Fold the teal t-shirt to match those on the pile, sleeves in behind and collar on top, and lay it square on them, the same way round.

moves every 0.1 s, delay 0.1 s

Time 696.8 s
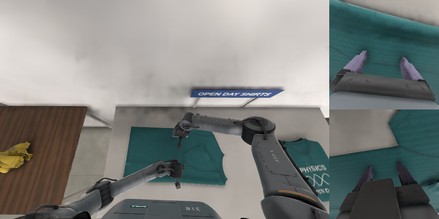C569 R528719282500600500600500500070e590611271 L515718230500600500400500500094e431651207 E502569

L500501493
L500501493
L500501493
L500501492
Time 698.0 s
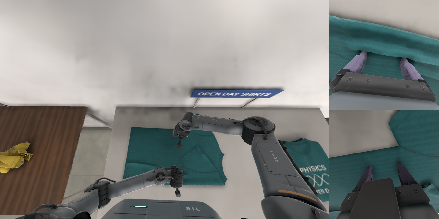C569 R528719282500600500600500500070e590611271 L515718221500600500400500500094e428651207 E502569

L500501493
hold
hold
hold
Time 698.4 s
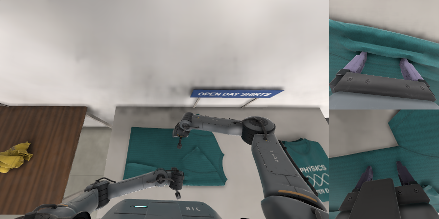C569 R528719282500600500600500500070e590611271 L515718219500600500400500500094e428650208 E502569

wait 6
R503493499 L499490500
R506484499 L499480500
R508482500 L500480501
R511485500500500500470 L501484502
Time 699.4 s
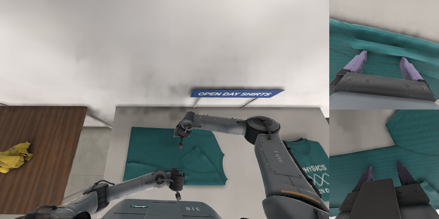C569 R530713282500600500600500500070e594608271 L515712219500600500400500500094e427650204 E502569

R515489498 L500488504
R521491496 L500493505
R529492494e525489491 L500495508
R535493493e530486488 L501495510
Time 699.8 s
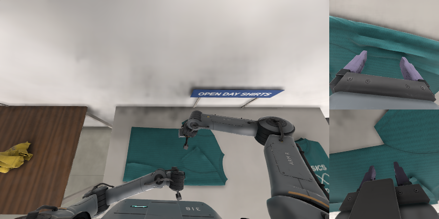C569 R539709280500600500600500500040e604604268 L515708222500600500400500500094e428650201 E502569

R540495490 L501496513
R542495487 L500497514
R542495485 L500497515
R541496485 L500498517
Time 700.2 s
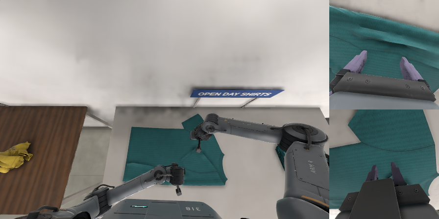C569 R555706276500600500600500500040e615599261 L515706227500600500400500500094e430650200 E502569

R539497484e529485474 L500499518
R534498483e524486475 L501499519
R526498482e519490477 L502500522
R519499480 L503501527
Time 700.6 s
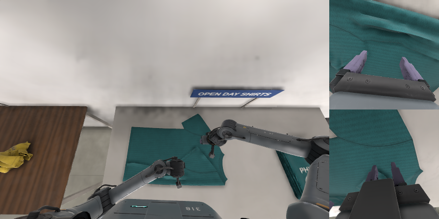C569 R572705268500600500600500500040e629593249 L515706235500600500400500500094e433651200 E502569

R512500477 L505502532
R508501471 L508502536
R506503463 L510502538
R504504457 L511503538500501500500
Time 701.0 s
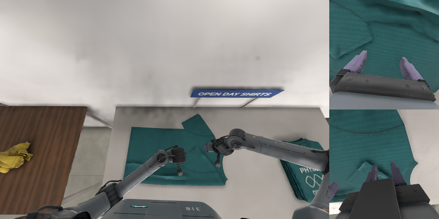C569 R577705254500600500600500500040e636591237 L519707252500600500400500500094e443651206 E502569

R504504454 L511504535
R504504452e509496477 L510504532
R503505455 L508504525
R502506460 L506505517
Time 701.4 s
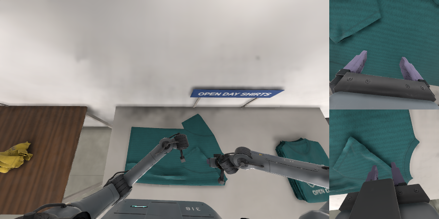C569 R579707234500600500600500500040e640590227 L523709266500600499400500501094e451650215 E502569

R501507468 L504507509
R500507477 L503509504
R500510487 L503511503
R500514493 L502512502
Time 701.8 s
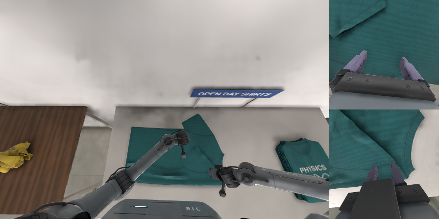C569 R579710223500600500600500500040e641591222 L525712269500600500400500501094e452650218 E502569

R499518496 L501514501
R499519498 L500514501
R500512499 L500508501
hold
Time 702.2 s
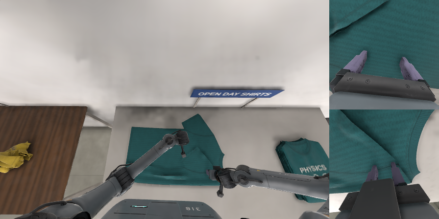C569 R579718222500600500600500500040e639595224 L525718270500600500400500501094e452649221 E502569

hold
hold
L500501500
L500502500
L500503500
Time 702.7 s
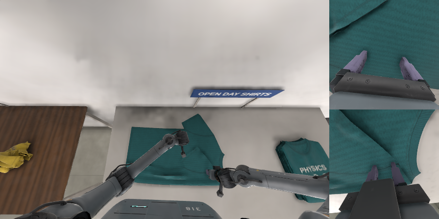C569 R579718222500600500600500500040e639596224 L525718270500600500400500501094e452649221 E502569

L500503500
L500503500
L500504500
hold
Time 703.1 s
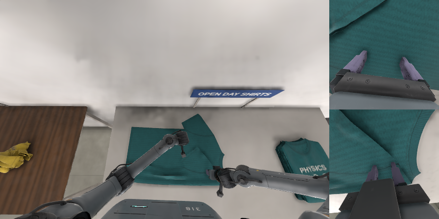C569 R579718222500600500600500500040e639596224 L525719270500600500400500501094e452649222 E502569

hold
L499502499
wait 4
L500503500
R500501499
hold
R500501500
hold
hold
hold
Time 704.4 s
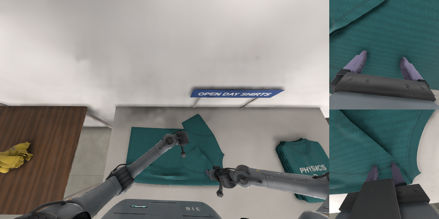C569 R579718222500600500600500500040e639596224 L525719270500600500400500501094e452649222 E502569

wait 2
R500501498
R500501495
R500501493
R500501492
R501501492
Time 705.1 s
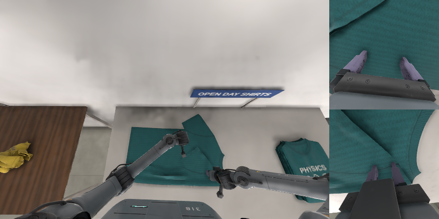C569 R579718220500600500600500500040e639596223 L525719270500600500400500501094e452649222 E502569

R501501492
R501501491
R501501491 L499503499
R502501491
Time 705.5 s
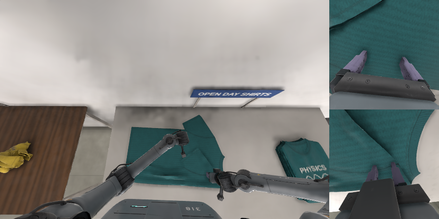C569 R579718217500600500600500500040e640596222 L525719270500600500400500501094e452649222 E502569

R502501491
R501501491
R501501492
R501501491
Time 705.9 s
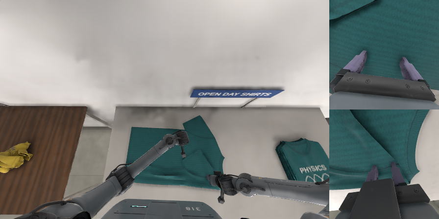C569 R579718214500600500600500500040e640596221 L525719270500600500400500501094e452649222 E502569

R501502491
R501502493
R501501495
hold
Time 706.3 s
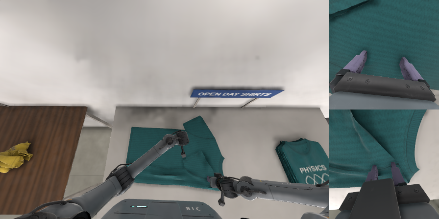C569 R580718212500600500600500500040e640596219 L525719270500600500400500501094e452649221 E502569

hold
hold
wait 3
R500491499 L498493500
R500482500499498499500e507487489 L497484500500501500500
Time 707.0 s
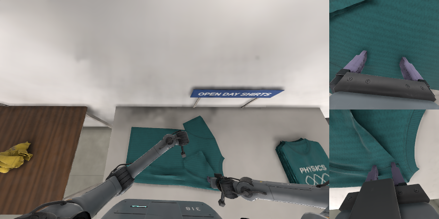C569 R580716211500600500600500500040e641595219 L525718270500600500400500501094e452649221 E502569

R501481503 L498482500500502500500
R501484506500497500494 L497484502500503500460
R499489510500492500500 L493489503500508500460
R499493514500486500500 L489493503500514500460
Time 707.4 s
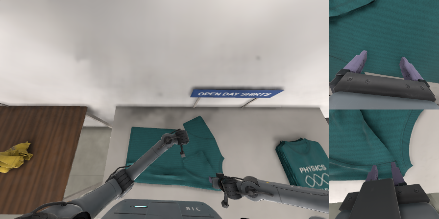C569 R580709214501600500600499507040e643590216 L523711270500600500400500508090e452650218 E502569

R497495520500484500500 L483496505500517500460
R497496526500484500500 L479496506500518500460
R497496533500484500500 L473496507500517500473
R497496537500485500500 L469497508500517501500
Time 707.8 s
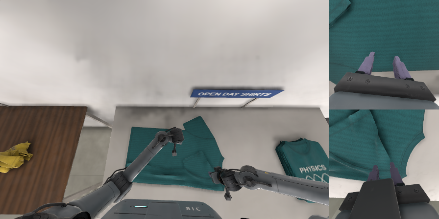C569 R579707225500600500595500532034e642590221 L514709273500600500406500534044e449650214 E502569

R495497542500485500500 L466497510500517501500
R495497546500484500500e490504531 L463497511500517500500
R495497549500484500500 L459497511500517500500
R495498550500484499500 L458497511500517500500
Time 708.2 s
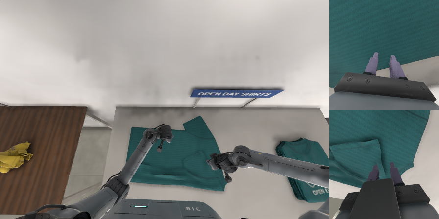C569 R576705245500600500584500554034e638591233 L497707277500600500419500558034e447651209 E502569

R494498551499484499500 L458497511500517500500
R494498553500485500500 L457498511500517501500
R495497554500485500500 L456498512500517501500
R494498552500484500500e482499531 L458498511500517500500e509498501
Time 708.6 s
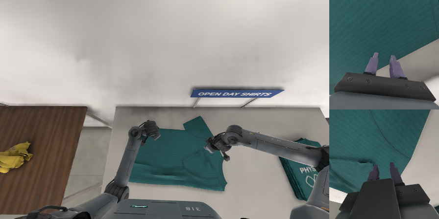C569 R574704269501600500569500573034e631593246 L478706282500600500437500578034e449651205 E502569

R494498551500484500500e481497530 L459499511500517500500e508499503
R495498549500484500500e481498527 L460499511500518500500e503500503
R495499544500484500500e481499524 L463499509500518501500
R495499541501485500500 L467499508501517501500e500500504
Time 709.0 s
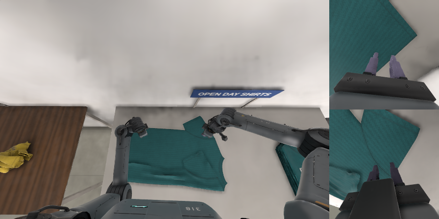C569 R571704291500600499548500588034e622592258 L460706287500600500460500592034e452650206 E502569

R496499537501485500500 L471499508501517500500e499500505
R496499532500484500500 L475499507500517500500e500500506
R497500526500484500500 L481499505500517500500e499500505
R498500521501485499500 L485500504500517501500e499500505
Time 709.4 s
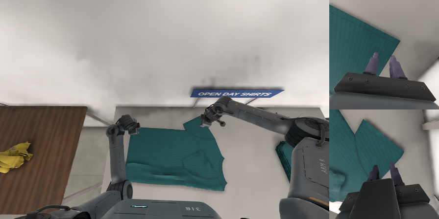C569 R570703304500600500528500596034e617591264 L449705290500600500482500598034e452650208 E502569

R499502515501490499500 L490501503500512501500e498500505
R498504512500494500500 L492503502500507500500
R499507510500495500500 L494505501500506500500
R499509508500496500500 L494507501500505500500
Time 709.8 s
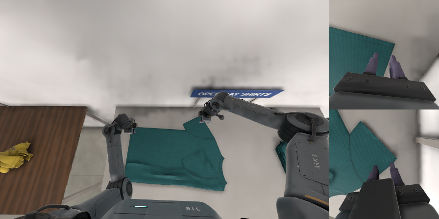C569 R569705311501600500513500599034e610592269 L445706291500600500501500600034e450650211 E502569

R499511505500496500500 L495508501500505500500e485502497
R499511504500496500500 L498508500500505500500
L499505499
R500502501500499500500
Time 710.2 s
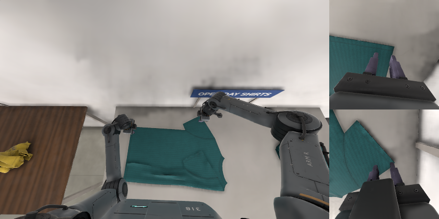C569 R568709313501600500508500600034e608594270 L443709291500600500507500600034e446651210 E502569

hold
R500500500
R500500499 L500501500
R501504500 L499505500
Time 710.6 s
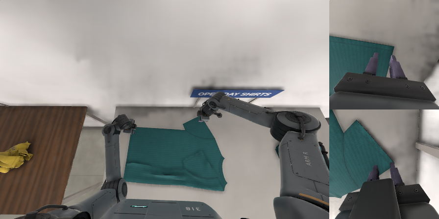C569 R569709313501600500507500600034e607594271 L443709291500600500507500600034e445651210 E502569

R501509500 L498509500
R500512499 L496512499
R501514500500500501500 L496514499
R501513500 L497513499
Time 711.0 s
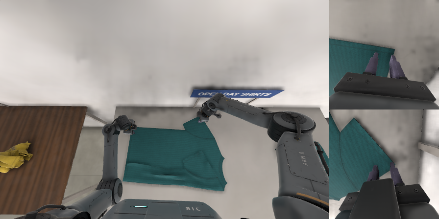C569 R569714313500600500507500600034e606596270 L442714291500600500507500600034e440651210 E502569

R502510500 L498510500
R501506501 L499505500
R500502500
L500500500
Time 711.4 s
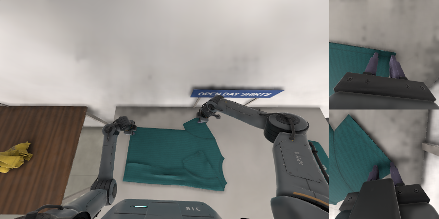C569 R569717313500600500507500600034e605598270 L441717291500600500507500600034e434651210 E502569

L500500500500501500500
hold
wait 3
R500501500 L500501500
R500502500 L500502500
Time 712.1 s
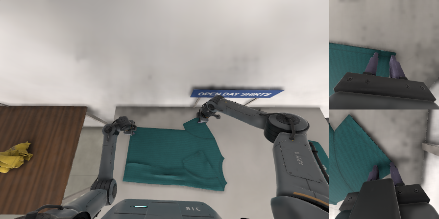C569 R569717313500600500507500600034e605598270 L441717291500600500508500600034e434651210 E502569

R500503500
R500503500 L500501500
R500502500 L500501500
R500502500 L500502500
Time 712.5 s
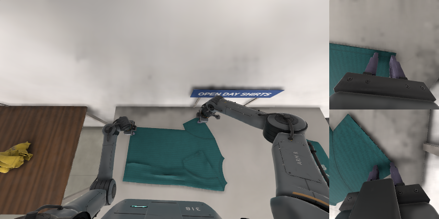C569 R569719313500600500507500600034e604599270 L441718291500600500508500600034e433651210 E502569

R500503500
L500501500
L500501500
R500502500500500500494 L500502500500500500494
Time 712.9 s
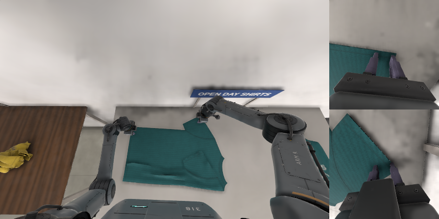C569 R569719313500600500507500600034e604599270 L441719291500600500508500600034e432651210 E502569

R500502499 L500502499
R500502498500500500490 L500501498500500500490
R500502497 L500502497500500500490
R500503496500500500496 L500502497500500500492
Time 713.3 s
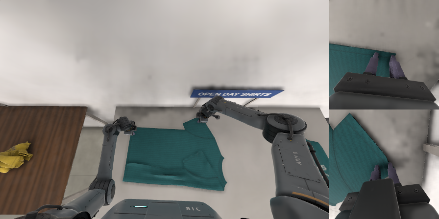C569 R569719313500600500507500600024e604599270 L441719291500600500508500600024e432651209 E502569

R500503496 L500502496
R500503496500500500495 L500502496500500500497
R500503495 L499502495
R500503495499500500496 L499502495500500500495
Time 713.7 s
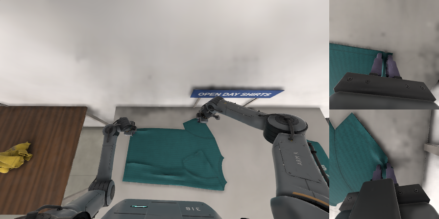C569 R569719312500600501507499600015e605599270 L441719290500600500508500600016e432651209 E502569

R500503495
R500503495500500500497 L500503496500500500497
L500503495
R500504495499500500497 L499502495499500500497
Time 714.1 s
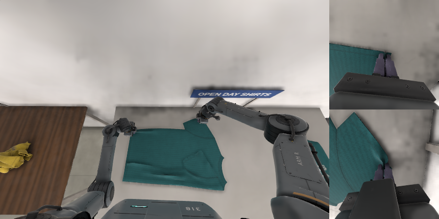C569 R569719312500600501507499600008e606599269 L441719289500600501508499600008e431651208 E502569

R500504495 L499502495
R500503495
R500503494 L499503495
R500504495 L500503495
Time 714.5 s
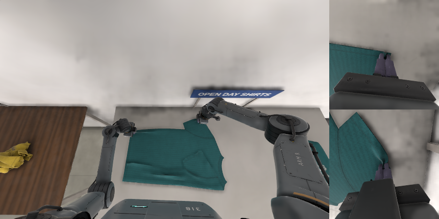C569 R569719311500600500507500600004e606599269 L441719288500600500508500600006e432651207 E502569

R500504496500500500490 L500502496500500500490
hold
R500503496 L499503497
hold
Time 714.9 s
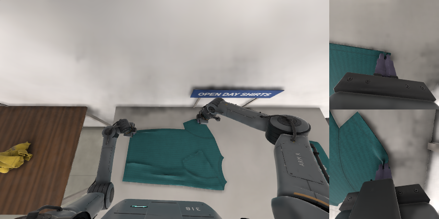C569 R569719310499600501507499600003e606599268 L441719288500600501508499600005e431651206 E502569

hold
hold
R500498496499500499500 L499501496499499500500
R500492495 L499500496498499500500
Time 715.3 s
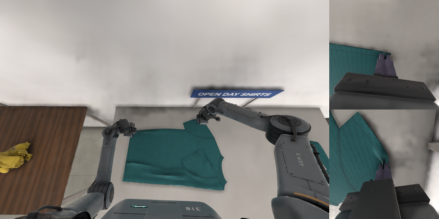C569 R569718310500600500507500600003e607599269 L441719287500600500507500600005e432651206 E502569

R500487495 L500498497
R500484496 L500496499
R499483495 L500495498
R499483492 L500495498
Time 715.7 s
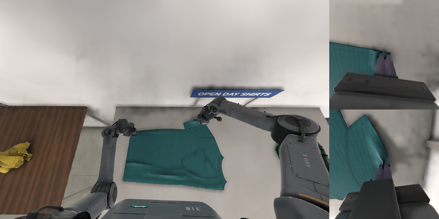C569 R569712307500600500507500600003e611595268 L441717286500600499507501600005e436651206 E502569

R500481491 L500495497
R500480490 L500494497
R499479487 L500493496
R499479485 L499493496
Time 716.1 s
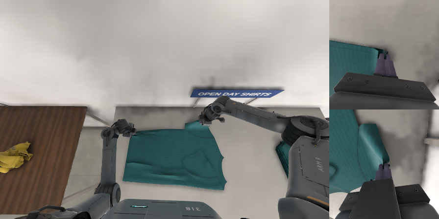C569 R569702303500600500507500600003e616591265 L441714285500600499507501600005e440651205 E502569

R499480483 L500494495
R499480481e513487492 L500494495501500500500
R499479478504500500500 L499493494505500500500
R499480476508500500500 L498493493509500500500
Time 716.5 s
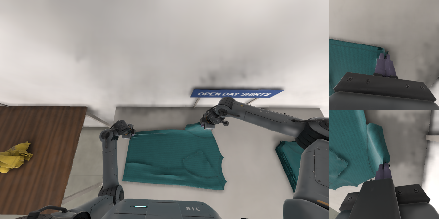C569 R568693294501600503507497600003e623586260 L441711283500600503507498600005e441651200 E502569

R498483473509500500500 L498494491510500500500
R497484472510500500500 L499494492510500500500
R498485471510500500500 L499494492510500499500
R498488469510500500500 L500495491510500499500
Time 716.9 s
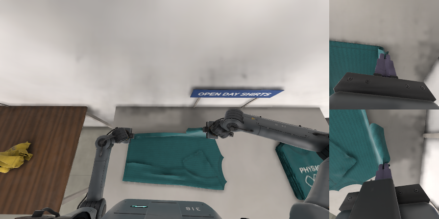C569 R568686283501599516507484598003e630584252 L440709280499599516507484599005e426649192 E502569

R498491468510500500500 L500495491511500499500
R498493468511500500500 L500495491511500499500
R498495470510500500500e514501471 L500497491510500499500
R498498472509500501500e514500465 L500498492510500500500
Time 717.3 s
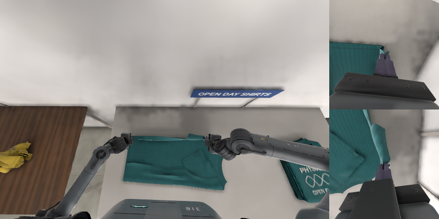C569 R567682267501594533507467594003e638584238 L441707275500595532506468594005e392634185 E502569

R497499478508500501500e514502461 L499498494509500500500
R499500484506500500500e510503466 L498499495506500500500
R498501489504499500500e506504475 L499499497504500500500
R499501492504499500500e503506481 L500499498504500500500
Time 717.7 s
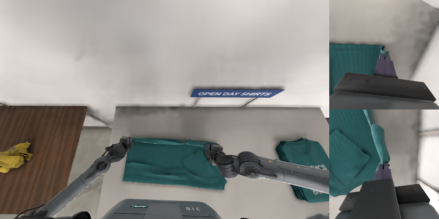C569 R566682260500591541508459591003e642585226 L440706272500591541507460591005e383627187 E502569

R498501492505500501500e500511488 L499500498504500500500
R500501491505500501500e496517494 L499500497504500500500
R501502491505500500500e493525498 L500500497505500500500e495496502
R502504490506500499500e490531499 L500500497505500500500e496496501
